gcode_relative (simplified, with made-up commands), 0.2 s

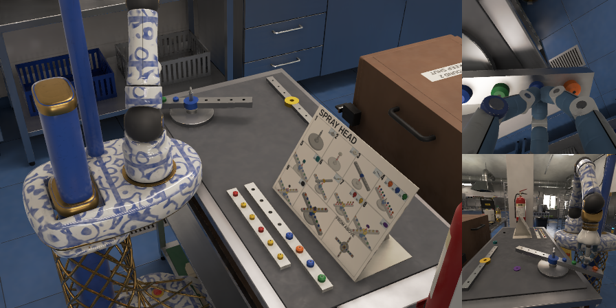R 208 426 91, -3 1 -100, -49 87 2, 0, tips 0 -5 147, 6 5 148, -7 5 147. Base. Camera -294 -1322 1206, 34 72 -61, 90 -43 0

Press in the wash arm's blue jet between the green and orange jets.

G91 G1 X-0.5 Y0.1 Z-1.4
M100 (thumb) 0.0 3.5 -2.1
M100 (index) -4.5 -3.4 -2.8
M100 (middle) 5.0 -3.6 -2.9
